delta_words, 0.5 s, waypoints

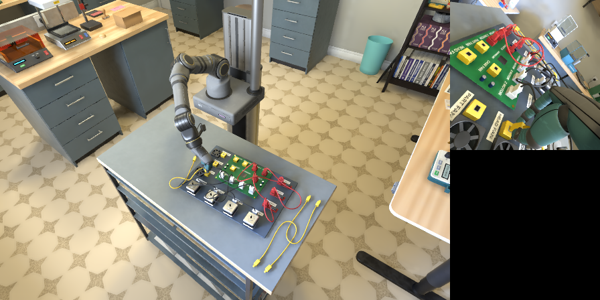R -117 855 690, -5 100 -5, 65 0 -76, 2, tips 11 28 105, 13 47 106, 5 38 53. Base. Camera 1758, -4 73 68, 100 5 0

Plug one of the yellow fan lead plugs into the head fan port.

R right 1 down 7 away 1 tipaway 0 close 1t503513496i502487495m500500500 B500500500
